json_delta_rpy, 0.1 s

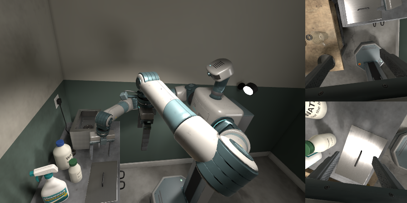R 703 40 156, 12 7 -99, -97 -23 -13, 90. L 499 182 438, 0 0 -100, 0 -100 0, 128. Camera 601 663 906, -22 -83 -50, -97 19 12

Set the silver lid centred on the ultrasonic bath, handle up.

{"right": {"position": {"x": -2.0, "y": 12.6, "z": -9.6}, "rotation": {"roll": 0.6, "pitch": 0.1, "yaw": -2.5}}}
